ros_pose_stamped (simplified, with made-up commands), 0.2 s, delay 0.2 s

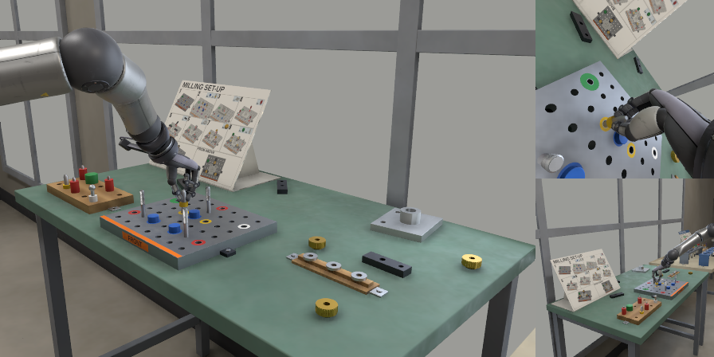R 572 -257 65, 0 0 -100, 97 -25 0, 4, tips 13 30 104, 20 47 106, 5 46 105, -9 36 47. Base. Camera -260 -967 421, 83 49 -28, 51 -86 0
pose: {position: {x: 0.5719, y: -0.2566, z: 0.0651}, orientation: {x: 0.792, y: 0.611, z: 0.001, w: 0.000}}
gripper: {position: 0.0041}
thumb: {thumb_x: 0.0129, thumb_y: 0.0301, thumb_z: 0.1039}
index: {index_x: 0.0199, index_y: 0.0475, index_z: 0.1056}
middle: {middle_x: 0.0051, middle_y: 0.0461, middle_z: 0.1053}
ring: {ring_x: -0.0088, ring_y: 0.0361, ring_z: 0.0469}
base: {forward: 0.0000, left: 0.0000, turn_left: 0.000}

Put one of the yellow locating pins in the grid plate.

pose: {position: {x: 0.5721, y: -0.2566, z: 0.0530}, orientation: {x: 0.792, y: 0.611, z: 0.001, w: 0.001}}
gripper: {position: 0.0000}
thumb: {thumb_x: 0.0139, thumb_y: 0.0392, thumb_z: 0.1011}
index: {index_x: 0.0183, index_y: 0.0406, index_z: 0.1033}
middle: {middle_x: 0.0051, middle_y: 0.0426, middle_z: 0.1039}
ring: {ring_x: -0.0088, ring_y: 0.0363, ring_z: 0.0466}
base: {forward: 0.0000, left: -0.0001, turn_left: 0.000}
